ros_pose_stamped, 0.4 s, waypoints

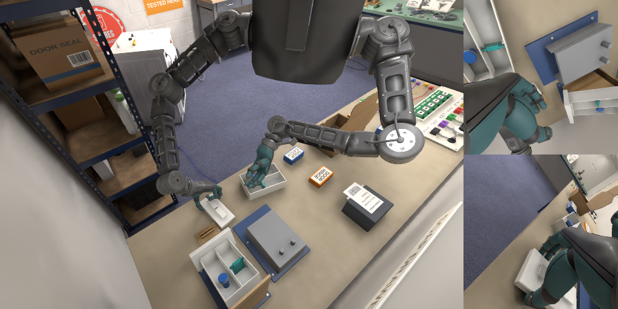R 465 -211 817, 12 23 -97, -89 46 0, 69, tips 15 5 124, 24 89 126, 6 89 125, -10 40 66. L 423 -51 982, 94 -35 3, -4 -2 100, 32, tips 15 -23 125, 24 -70 125, 6 -70 125, -10 -40 66. Base. Camera 864 96 1602, -62 -29 -72, -37 93 -6
right_pose: {position: {x: 0.4648, y: -0.2107, z: 0.8175}, orientation: {x: -0.514, y: 0.848, z: 0.068, w: 0.112}}
right_gripper: {position: 0.0686}
right_thumb: {thumb_x: 0.0149, thumb_y: 0.0050, thumb_z: 0.1242}
right_index: {index_x: 0.0236, index_y: 0.0885, index_z: 0.1255}
right_middle: {middle_x: 0.0060, middle_y: 0.0888, middle_z: 0.1253}
right_ring: {ring_x: -0.0099, ring_y: 0.0404, ring_z: 0.0660}
left_pose: {position: {x: 0.4231, y: -0.0512, z: 0.9819}, orientation: {x: 0.579, y: 0.388, z: 0.419, w: 0.582}}
left_gripper: {position: 0.0322}
left_thumb: {thumb_x: 0.0150, thumb_y: -0.0229, thumb_z: 0.1245}
left_index: {index_x: 0.0236, index_y: -0.0701, index_z: 0.1252}
left_middle: {middle_x: 0.0064, middle_y: -0.0702, middle_z: 0.1250}
left_ring: {ring_x: -0.0100, ring_y: -0.0402, ring_z: 0.0664}
base: {forward: 0.0000, left: 0.0000, turn_left: 0.000}

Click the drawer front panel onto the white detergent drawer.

right_pose: {position: {x: 0.4647, y: -0.2102, z: 0.8162}, orientation: {x: -0.514, y: 0.848, z: 0.068, w: 0.112}}
right_gripper: {position: 0.0491}
right_thumb: {thumb_x: 0.0170, thumb_y: 0.0441, thumb_z: 0.1177}
right_index: {index_x: 0.0227, index_y: 0.0698, index_z: 0.1244}
right_middle: {middle_x: 0.0060, middle_y: 0.0701, middle_z: 0.1223}
right_ring: {ring_x: -0.0099, ring_y: 0.0404, ring_z: 0.0630}
left_pose: {position: {x: 0.4229, y: -0.0520, z: 0.9819}, orientation: {x: 0.578, y: 0.390, z: 0.419, w: 0.582}}
left_gripper: {position: 0.0320}
left_thumb: {thumb_x: 0.0151, thumb_y: -0.0237, thumb_z: 0.1240}
left_middle: {middle_x: 0.0063, middle_y: -0.0702, middle_z: 0.1250}
left_ring: {ring_x: -0.0100, ring_y: -0.0395, ring_z: 0.0660}
base: {forward: 0.0007, left: -0.0003, turn_left: 0.000}
